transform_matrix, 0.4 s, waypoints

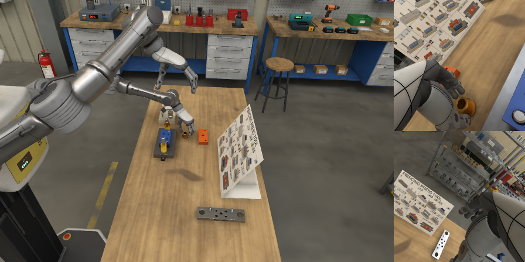R 659 130 573, 0 0 -100, 100 0 0, 104, tips 9 -10 133, 25 112 135, 7 113 135, -11 113 131. L 670 532 34, -1 0 -100, -87 49 0, 39, tips 14 -23 134, 25 -79 135, 7 -79 136, -11 -43 71. Base. Camera 743 -683 1031, 0 78 -63, 100 3 3
right matrix: 0.000 1.000 -0.002 0.659 1.000 0.000 -0.002 0.130 -0.002 -0.002 -1.000 0.573; gripper: 0.104; thumb: 0.009 -0.010 0.133; index: 0.025 0.112 0.135; middle: 0.007 0.113 0.135; ring: -0.011 0.113 0.131
left matrix: -0.490 -0.872 -0.007 0.670 -0.872 0.490 -0.004 0.532 0.007 0.004 -1.000 0.034; gripper: 0.039; thumb: 0.014 -0.023 0.134; index: 0.025 -0.079 0.135; middle: 0.007 -0.079 0.136; ring: -0.011 -0.043 0.071
base: 0.000 0.000 0.000

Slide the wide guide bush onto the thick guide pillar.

right matrix: 0.000 1.000 -0.002 0.659 1.000 0.000 -0.001 0.129 -0.001 -0.002 -1.000 0.573
left matrix: -0.490 -0.872 -0.005 0.669 -0.872 0.490 -0.001 0.532 0.004 0.004 -1.000 0.030; gripper: 0.035; thumb: 0.015 -0.026 0.134; index: 0.025 -0.075 0.135; middle: 0.007 -0.075 0.136
